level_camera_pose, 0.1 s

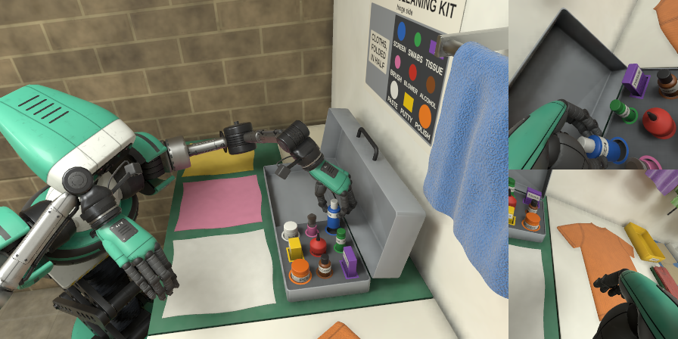R -255 534 475, 0 100 0, 82 0 -57, 96, tips 15 -12 123, 21 106 124, 4 106 125, -13 107 122, -28 104 102. L 145 603 701, 5 100 9, -86 0 51, 25, tips 15 -26 125, 24 -65 125, 6 -67 125, -10 -43 56, -22 -42 51. Base. Camera 707, -5 55 84, 100 10 0
R436634369500600500582500443096t500500500i500500500m500500500r500500500l500500500 L536651425505600509414500551025t500500500i500500500m500500500r500500500l500500500 B500500500

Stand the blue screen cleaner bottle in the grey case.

L536652424506599509414500550010t501488498i499506498m500505498
